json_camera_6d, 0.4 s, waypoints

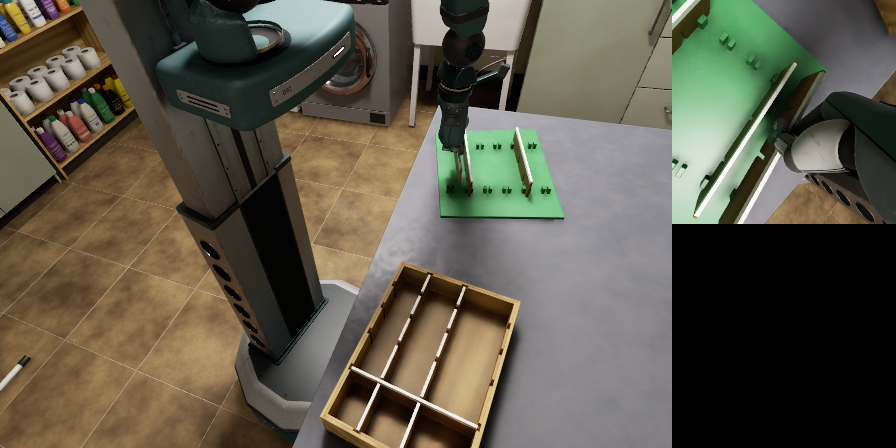R 262 -185 946, 18 14 97, -19 98 -10, 0, tips 37 72 101, 20 55 126, 5 40 64. Base. Camera 671, -11 -67 -73
{"arm": {"position": [0.262, -0.185, 0.946], "rotation": [0.965, 0.167, -0.200, -0.190, 0.977, -0.101], "gripper": 0.000, "thumb": [0.037, 0.072, 0.101], "index": [0.020, 0.055, 0.126], "middle": [0.005, 0.040, 0.064]}, "base": [0.000, 0.000, 0.000]}

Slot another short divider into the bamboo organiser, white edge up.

{"arm": {"position": [0.241, -0.186, 0.860], "rotation": [0.883, 0.322, -0.341, -0.358, 0.933, -0.045], "gripper": 0.000, "thumb": [0.024, 0.076, 0.099], "index": [0.022, 0.050, 0.124], "middle": [0.005, 0.040, 0.064]}, "base": [0.000, 0.000, 0.000]}
